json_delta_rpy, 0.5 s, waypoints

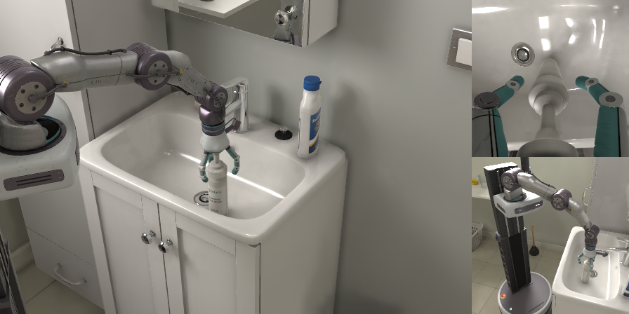R 495 205 908, 4 2 -100, 5 -100 -1, 80, tips 0 -48 124, 40 23 123, -40 23 123. Camera 138 -1164 1920, 24 79 -57, 95 -30 -2

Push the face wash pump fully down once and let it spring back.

{"arm": {"position": {"x": 0.2, "y": -0.1, "z": 9.9}, "rotation": {"roll": 0.3, "pitch": -0.6, "yaw": 0.0}, "grip": 0.70, "thumb": {"thumb_x": 0.0, "thumb_y": -0.7, "thumb_z": -0.1}, "index": {"index_x": 2.1, "index_y": 1.7, "index_z": -0.4}, "middle": {"middle_x": -1.9, "middle_y": 1.2, "middle_z": -0.4}}}
